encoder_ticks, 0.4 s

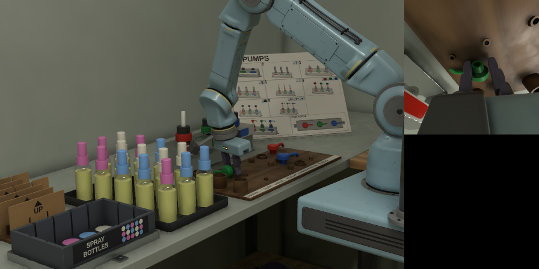R joints -19 48 -17 110 -3 30 92, 539 16 811, -1 -19 -98, -99 13 -1, 28. Torso joints 517. Base. Camera -595 1309 1298, 67 -71 -22, -73 -69 -2
1837,2590,1855,3301,2012,2386,3100,28,517,0,0,2048

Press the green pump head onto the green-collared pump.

1836,2589,1855,3303,2013,2384,3101,10,517,0,0,2048
